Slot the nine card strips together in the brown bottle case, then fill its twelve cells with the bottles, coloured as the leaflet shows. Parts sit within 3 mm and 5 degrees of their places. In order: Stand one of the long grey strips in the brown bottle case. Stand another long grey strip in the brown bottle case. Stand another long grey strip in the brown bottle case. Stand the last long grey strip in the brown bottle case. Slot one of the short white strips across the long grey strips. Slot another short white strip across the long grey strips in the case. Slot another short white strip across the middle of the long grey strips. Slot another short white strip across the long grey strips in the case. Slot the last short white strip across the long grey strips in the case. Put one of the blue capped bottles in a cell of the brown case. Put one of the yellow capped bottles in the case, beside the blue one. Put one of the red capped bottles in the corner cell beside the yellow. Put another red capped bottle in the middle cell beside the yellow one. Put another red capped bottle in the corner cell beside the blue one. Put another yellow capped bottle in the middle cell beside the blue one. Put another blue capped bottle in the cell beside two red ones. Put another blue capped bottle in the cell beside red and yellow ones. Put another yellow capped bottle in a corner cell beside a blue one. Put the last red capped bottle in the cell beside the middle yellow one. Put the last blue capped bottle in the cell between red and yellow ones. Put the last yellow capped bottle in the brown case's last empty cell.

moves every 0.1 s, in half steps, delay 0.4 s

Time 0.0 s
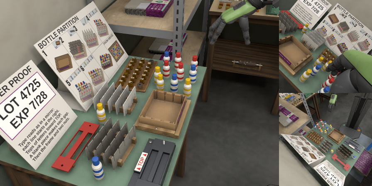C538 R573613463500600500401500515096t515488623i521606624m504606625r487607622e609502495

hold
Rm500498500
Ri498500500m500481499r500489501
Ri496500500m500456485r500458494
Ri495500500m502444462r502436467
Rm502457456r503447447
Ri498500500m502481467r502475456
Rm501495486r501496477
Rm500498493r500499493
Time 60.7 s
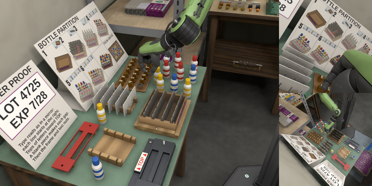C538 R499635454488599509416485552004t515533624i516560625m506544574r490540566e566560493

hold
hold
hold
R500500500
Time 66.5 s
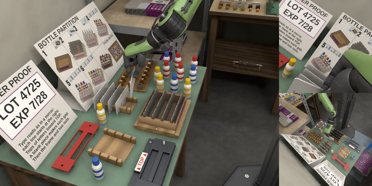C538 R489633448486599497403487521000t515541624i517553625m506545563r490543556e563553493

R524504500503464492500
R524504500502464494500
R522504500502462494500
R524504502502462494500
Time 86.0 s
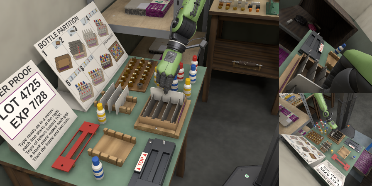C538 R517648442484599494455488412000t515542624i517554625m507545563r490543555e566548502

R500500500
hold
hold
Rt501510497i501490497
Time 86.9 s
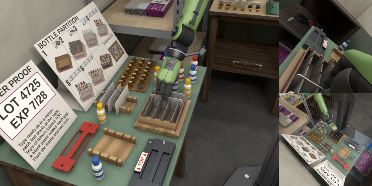C538 R517655442484599494455487412000t516542624i516554625m507545563r490543555e566555502

Rt500494500i499505500m500500502r500499503
Ri500503500m500500504r500499505
Rm500499504r500499506
Rt500498500m500499507r500499506
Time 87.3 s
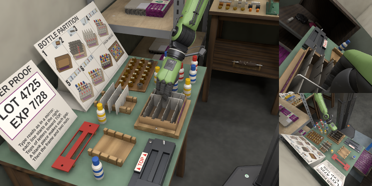C538 R517655442484599494455488412000t515539625i516557625m507545563r490543555e566555502

Rm499500504r500499505
Rm499501504r500499504
Rm500500502
Rm500500502
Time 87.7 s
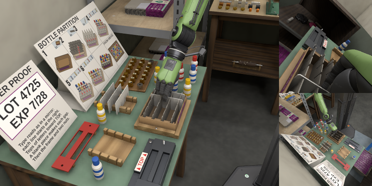C538 R517655442484599494455488412003t515534625i516560625m507544567r490542561e566555502

Rm500500502
Rm500500502
R500494500500492500500
R498484500500484500500m500499501
R488470503502478498500
R473462506506474494500
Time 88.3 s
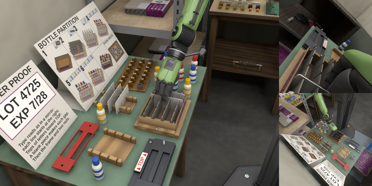C538 R517655442484599494455488412004t515533625i516560626m506544573r490540566e566555502

R457464507511488493500
R445472510515512491500
R445484510514530495500
R451492510510536501500
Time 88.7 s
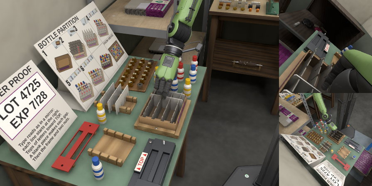C538 R516651443486599493465489407003t515533625i516560625m506543574r490540566e562551502

R461498509504540504500
R463498507502540504500
R467500508500540506500
R468500506499540508500
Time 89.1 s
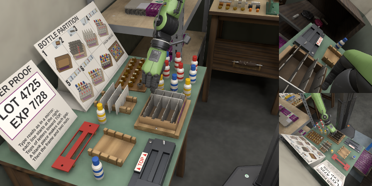C538 R505646445490599503456499410003t515533625i516560625m506543574r490540566e549540497

R469502506497540508500
R469500508497538508500
R469500510497538508500
R467500508495540508500
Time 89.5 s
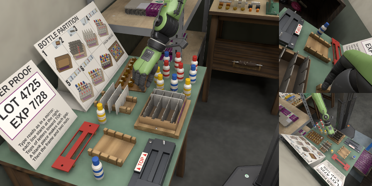C538 R498646447488599507433497426003t515533625i516560625m506543574r490540566e550542497

R468502506495540508500
R468502506495540508500
R467502508497538508500
R465502507497538508500
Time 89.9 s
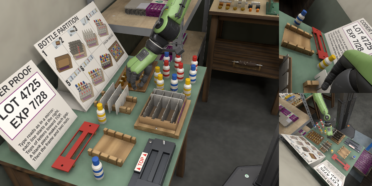C538 R492646449485599509415492447003t515533625i516560625m506543574r490540566e554548498

R463500507497540508500
R461500507498540506500
R462500505498540506500
R459500507498540504500
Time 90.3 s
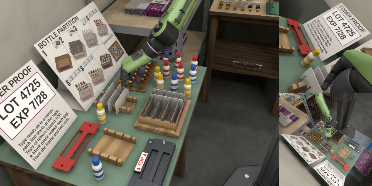C538 R485646451483598510405486473003t515533625i516560625m506543574r490540566e558557496

R457498507500540504500
R457496509500540502500
R455496511500540500500
R455498513498538500500
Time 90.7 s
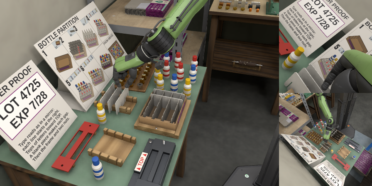C538 R478647452482598513402482502003t515533625i516560625m506543574r490540566e560568491

R459498511498532498500
R463496509498526498500
R475496508498518498500
R490496505500508500500
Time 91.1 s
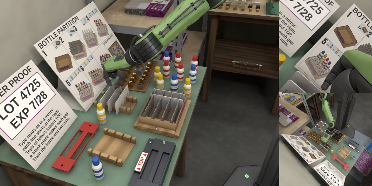C538 R469647454486598517406481529003t515533625i516560625m506543574r490540566e557577480

hold
hold
hold
hold
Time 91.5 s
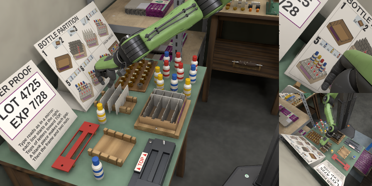C538 R462647455490598517412483545003t515533625i516560625m506543574r490540566e552580470

R500516500498498498500
R498532500496498498500
R500538500494498496500
R498534500
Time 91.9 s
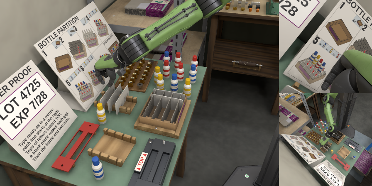C538 R463646456490598517412483545003t515533625i516560625m506543574r490540566e552580470

R500528500496500498500
R500520500
R500508500498500500500
hold
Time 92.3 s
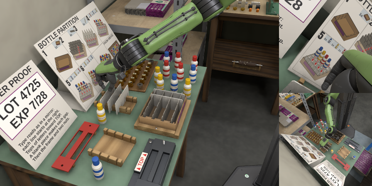C538 R462652456492599515411486544003t515533625i516560625m506543574r490540566e552582467

hold
Rt500505500i500496500
Rt500506500i500495500
Ri500495500
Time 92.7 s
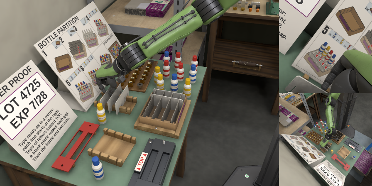C538 R462656456493599513411488544003t515533625i516560625m506543574r490540566e552583465

Rt500505500i501495500
Rt500505500i501495500
Rt500504499i501496499
Rt500508497i501492497m500500498r500500498
Rt501512495i502488495m500500497r500500497
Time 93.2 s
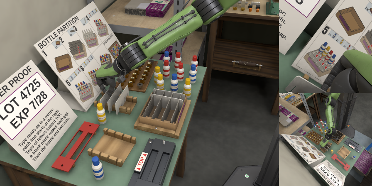C538 R462656456493599513411488544000t515538625i516556626m506543574r490540566e552583465

Rm500500497
Rt501512496i502488496m500500497r500500497
R502490500m500500497r500500497e500490502
R500474500m500500497e500474502
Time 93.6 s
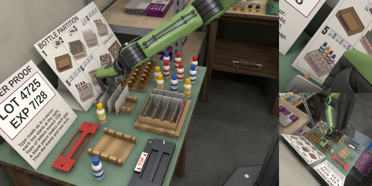C538 R462656456493599513411488544000t515540625i517554626m506543574r490540565e552583465

R500456500m500500497r500500497e500460502
R500446500e500452504
R502442500t502512496m500500497r500501497e502450506
R502446500e502450504
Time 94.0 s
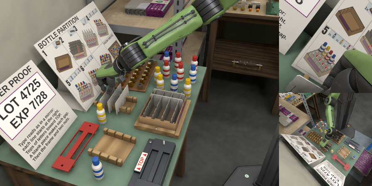C538 R462655456493599513411488544000t515541624i517553626m506543570r490540561e552582465

R500456500m500500497r500501498e500454500
R500470500e498464494
R500488500
Rm500501499r500502499
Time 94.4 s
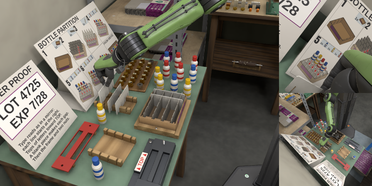C538 R462645456492599513411487544000t515541624i517553626m506543567r490541558e552573466

hold
hold
hold
R517496493500496502500
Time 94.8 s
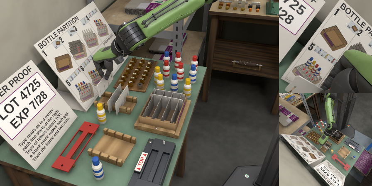C538 R463639456493599513411488544000t515541624i517553626m506543564r490542556e552566465

R531494486500490502500
R543494483502480502500
R547494483502470504500
R547496481500464504500
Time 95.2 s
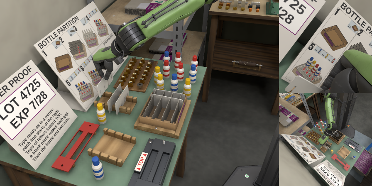C538 R462639456493599513411488544000t515541624i517553626m506544563r490543555e552566465

R543496481500462502500
R541498481500462502500
R539498483500462500500
R539498485500462500500
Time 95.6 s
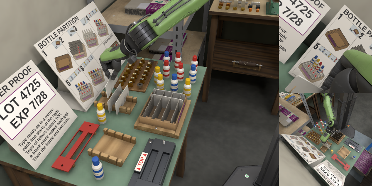C538 R470638453489599513406486532000t515541624i517553626m506544563r490543556e558565474

R539496485500462500500
R539496487500462498500
R539496487500464498500
R537498487500464498500
